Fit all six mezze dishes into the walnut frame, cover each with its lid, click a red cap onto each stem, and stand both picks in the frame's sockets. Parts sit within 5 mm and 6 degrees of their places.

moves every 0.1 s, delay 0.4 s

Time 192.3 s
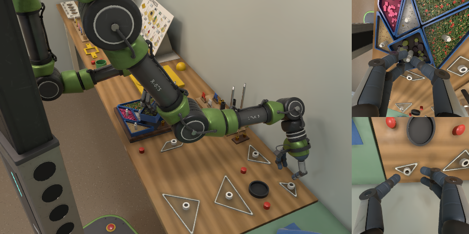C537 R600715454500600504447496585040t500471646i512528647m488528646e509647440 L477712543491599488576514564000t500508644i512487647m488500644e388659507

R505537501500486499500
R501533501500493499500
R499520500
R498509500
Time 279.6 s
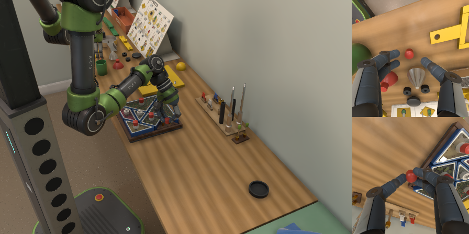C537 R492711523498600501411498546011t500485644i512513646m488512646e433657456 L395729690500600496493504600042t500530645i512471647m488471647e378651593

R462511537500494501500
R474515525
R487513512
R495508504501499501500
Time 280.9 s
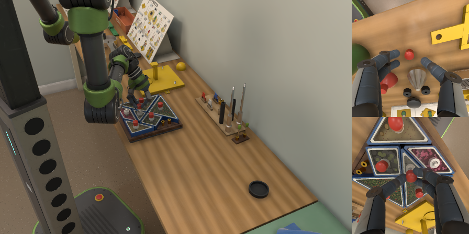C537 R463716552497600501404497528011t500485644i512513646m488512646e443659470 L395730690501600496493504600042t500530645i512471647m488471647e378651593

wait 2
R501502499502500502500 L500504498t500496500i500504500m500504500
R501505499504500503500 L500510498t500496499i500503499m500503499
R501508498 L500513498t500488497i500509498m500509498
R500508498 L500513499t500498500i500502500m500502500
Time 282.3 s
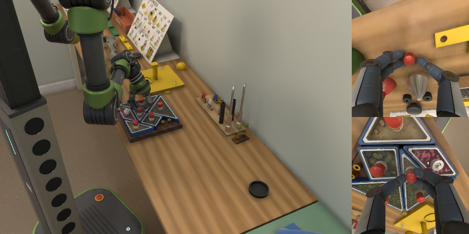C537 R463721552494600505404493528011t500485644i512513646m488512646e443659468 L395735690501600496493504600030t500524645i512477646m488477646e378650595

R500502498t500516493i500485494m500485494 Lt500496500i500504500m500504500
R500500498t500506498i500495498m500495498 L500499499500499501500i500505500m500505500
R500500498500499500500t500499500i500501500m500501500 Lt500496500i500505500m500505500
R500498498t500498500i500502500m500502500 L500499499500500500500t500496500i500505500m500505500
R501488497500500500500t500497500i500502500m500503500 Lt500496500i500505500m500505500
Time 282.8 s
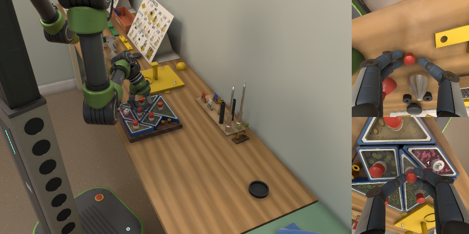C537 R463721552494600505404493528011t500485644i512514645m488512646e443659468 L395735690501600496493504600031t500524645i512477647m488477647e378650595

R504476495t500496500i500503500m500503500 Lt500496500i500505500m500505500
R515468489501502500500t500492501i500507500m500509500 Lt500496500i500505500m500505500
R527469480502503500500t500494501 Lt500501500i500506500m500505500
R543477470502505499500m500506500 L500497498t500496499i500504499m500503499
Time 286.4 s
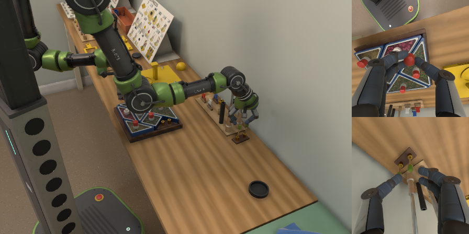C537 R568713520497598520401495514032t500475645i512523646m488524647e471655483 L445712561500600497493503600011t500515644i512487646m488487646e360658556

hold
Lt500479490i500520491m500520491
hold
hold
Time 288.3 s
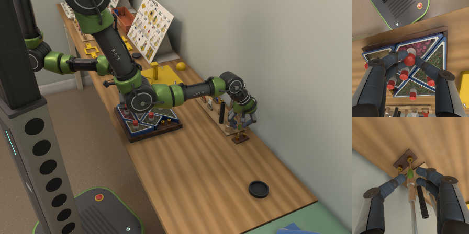C537 R568719521498598520401495515018t500482643i512519646m488517645e471655484 L448719554503599490493510599011t500515644i512487646m488487646e362659557

hold
hold
hold
hold
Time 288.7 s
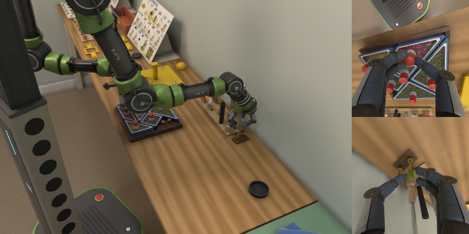C537 R568719521498598520401495515022t500479645i512519647m488519646e470655484 L448721554503599490493510599011t500515644i512487646m488487646e362659557

hold
R500499499500499501500t500506500i500495500m500496501 L499502500t500489496i500510496m500510496
R500500499 L499500500t500500501i500501500m500501500
Rt500506500i500495500m500495500 L499500500500499500500t500501500i500499500m500499500
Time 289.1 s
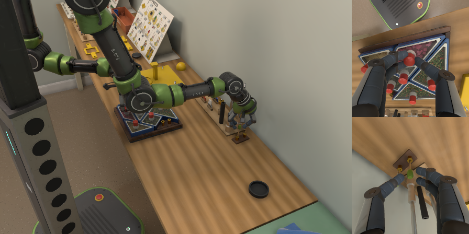C537 R568719521498598520401495515023t500479646i512519647m488519646e471655484 L448722554503599490493510599011t500515644i512487646m488487646e362659557

R500500500t500506500i500495500m500494500 L499499499t500503500i500498500m500498500
Rt500506500i500495500m500494500 L499492499500500500500t500503500i500497500m500497500
Rt500506500i500495500m500494500 L497482499t500507500i500491500m500491500
Rt500501499i500499499m500494499 L490474499501501501500t500509501i500491500m500491500
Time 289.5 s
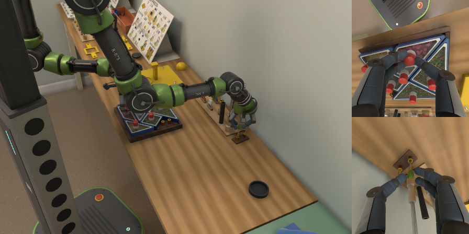C537 R568719520497598520401495514015t500484646i512516647m488516647e471654484 L448721554503599490493510599013t500516644i512486646m488486646e362659557

Rt500500499m500494499 L480473498502500501500t500506501i500493500m500494500
Rt500505498i500495498m500498499 L468481497503500502500t500502501i500497500
Rt500509497i500493498m500497498 L460490496504500502500m500499500
R498497500t500511496i500491497m500496498 L462498497504500502500
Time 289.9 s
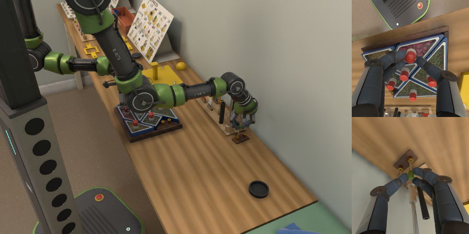C537 R569720520497598520401494514005t500489646i512513648m488509647e471654484 L447717554503600491493510599027t500523645i512479647m488479646e362659557

R498494500i500490496 L470501497503500501500
R499485500t500507497i500488496 L482501499
R499475500
R497461499
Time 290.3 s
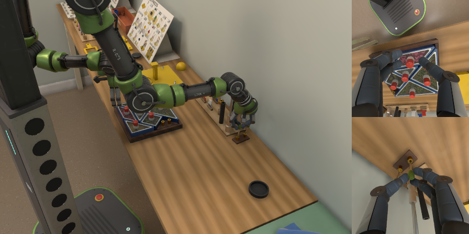C537 R568719520497598520401494514001t500491645i512514647m488505645e471654484 L436712553501600495493505600032t500525645i512476647m488476646e353657560

R491452498
R476457496
R460470494500499500500
R443485493
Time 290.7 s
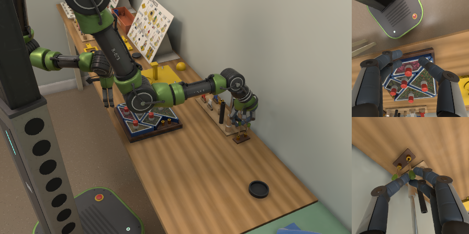C537 R568712520497598520401495514000t500492645i512514648m488503645e470655483 L431712553501600496492504600032t500525645i512476647m488476646e349657561

R433493494
R427498498500499501500
R426499503500499501500
R427500509
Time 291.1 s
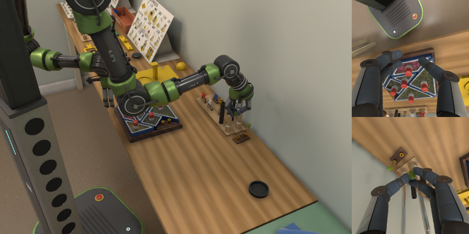C537 R560701519498598520401495514000t500492645i512514648m488503645e465656482 L431712553500600496492504600032t500525645i512476647m488476646e349657561

R428500513500498501500
R429500519
R430500524
R432500529
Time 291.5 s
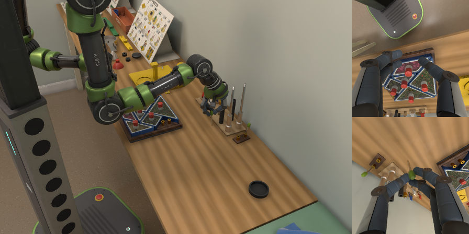C537 R532700519498598519401495513000t500492645i512514648m488503645e440659472 L431712553500600496492504600032t500525645i512476647m488476646e349657561

R436501532501499500500
R443505533
R451511532
R466518524500499501500
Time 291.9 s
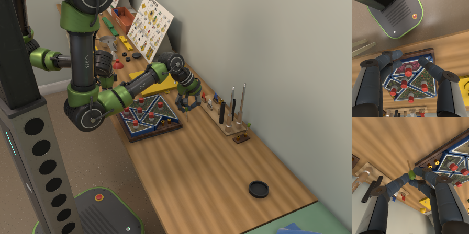C537 R511700526497598519401495511000t500492645i512514648m488503645e431657464 L431712553500600496492504600032t500525645i512476647m488476646e349657561

R480522515t500505498i500487495
R492517506
R497509502
hold
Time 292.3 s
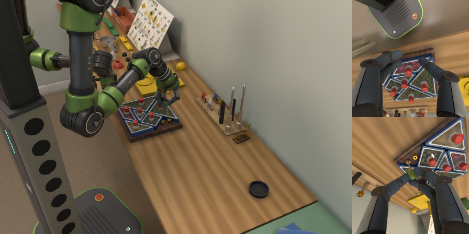C537 R491703538498598519401496510000t500492645i512514648m488503645e433656454 L431712553501600496492504600032t500525645i512476647m488476646e349657561

hold
hold
R501502500500500505500
R503505501500500508500
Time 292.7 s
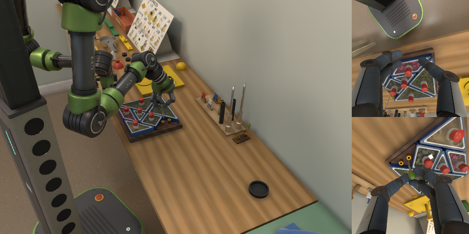C537 R489707539497598519401495510000t500491645i512514648m488503645e433656454 L431712553501600496492504600032t500525645i512476647m488476646e349657561

R503506501500500508500
hold
R500504500
R499505499
R499508499
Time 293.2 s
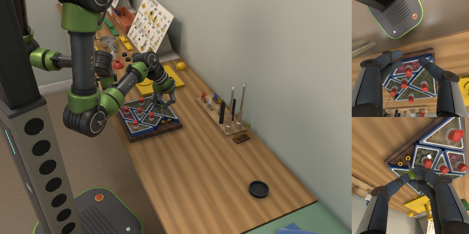C537 R489708539491598519401489510000t500491645i512514648m488503645e433657457 L431712553501600496492504600032t500525645i512476647m488476646e349657561

R499511499
R499513500
R500513500
R499510500
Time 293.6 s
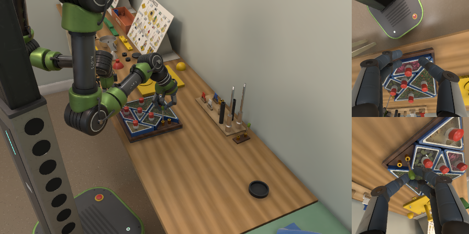C537 R490710540489598519401487510000t500491645i512514648m488503645e433657457 L431712553501600496492504600032t500525645i512476647m488476646e349657561

R499507499
R498503500
hold
R498500499
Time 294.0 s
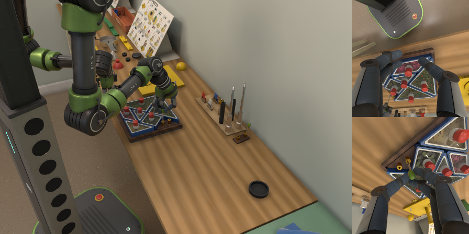C537 R490715540489598519401487510000t500491645i512514648m488503645e433657457 L431712553501600496492504600032t500525645i512476647m488476646e349657561

R498500499
Ri500487494
hold
hold
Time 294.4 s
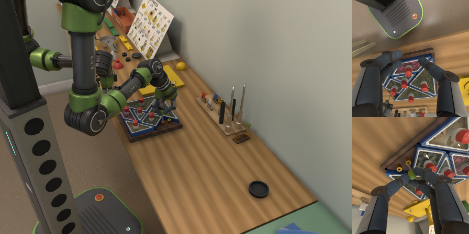C537 R489716540489598519401487510000t500491645i512514648m488503645e433657457 L431712553501600496492504600032t500525645i512476647m488476646e349657561

hold
hold
R500501499
hold
hold
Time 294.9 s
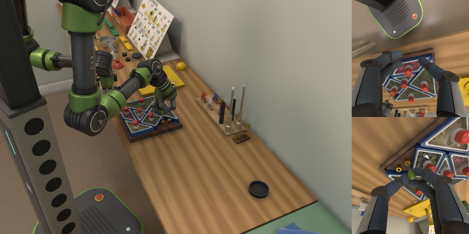C537 R489716540489598519401487510000t500491645i512513647m488503645e433657457 L431712553501600496492504600032t500525645i512476647m488476646e349657561

hold
Rt500504499i500491497
Rt500501500i500497499
Rt500499500i500501500m500501500
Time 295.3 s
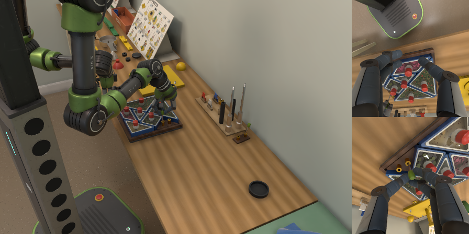C537 R489716539489598519401487510000t500491645i512513647m488503645e433657457 L431712553501600496492504600032t500525645i512476647m488476646e349657561

Rt500498500i500502500m500503500
Rt500497499i500503499m500504500
R499500500t500496500i500504500m500505501
Rt500489500i500509500m500514502
R499497500i500506500m500514502
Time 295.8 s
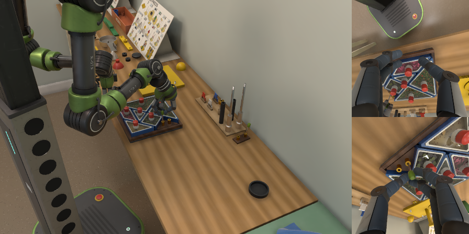C537 R489716539489598519401487510002t500490645i512515647m488503644e433657457 L431712553501600496492504600032t500525645i512476647m488476646e349657561

R500486499i500502499
R501472498m500506500
R506463491500502500500i500499500m500503500
R513463481500505499500
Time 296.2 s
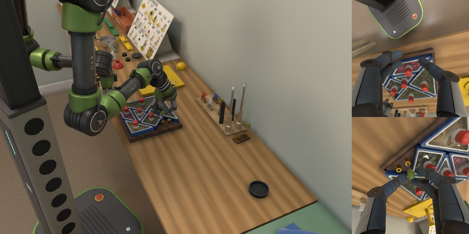C537 R489716539489598519401487510016t500483645i512521647m488512646e433657457 L431712553501600496492504600032t500525645i512476647m488476646e349657561

R526476466500510499500
R538490454500513499500
R549500448499515499500
R556504448499515498500
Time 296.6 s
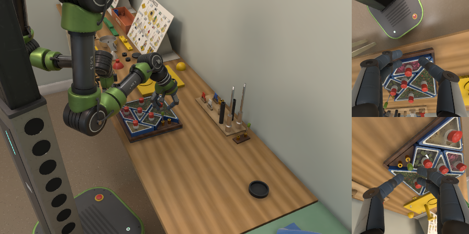C537 R491706537490598520402487512026t500478645i512521647m488520646e432657456 L431712553501600496492504600032t500525645i512476647m488476646e349657561

R563506454499513497500
R567506461499511497500
R572506471499506497500
R576506480499502497500
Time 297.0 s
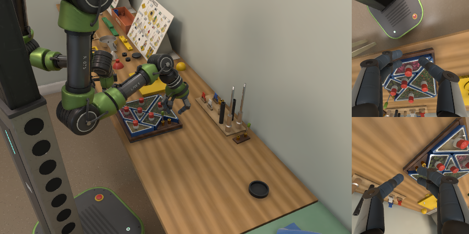C537 R504703523493598521404488525026t500478645i512521647m488521646e427656458 L431712553501600496492504600032t500525645i512476647m488476646e349657561

R578506491499497497500
R578505501499494497500
R577505512499491497500
R576505520499489497500
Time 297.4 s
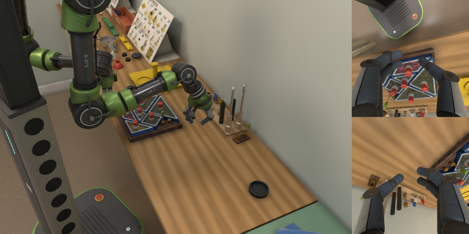C537 R530706510498598521407490536026t500478645i512521647m488521646e436659471 L431712553501600496492504600032t500525645i512476647m488476646e349657561

R572507528500488497500
R565508531500488497500
R551511528500490498500
R535511522500492498500
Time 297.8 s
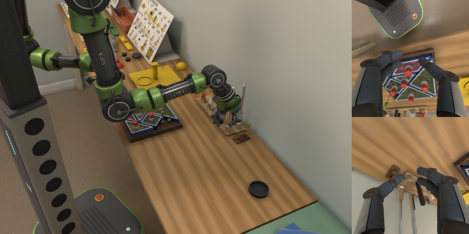C537 R553708511498598520405492529026t500478645i512521647m488521646e453658477 L431712553501600496492504600032t500525645i512476647m488476646e349657561

R519508513
R507504507
hold
hold
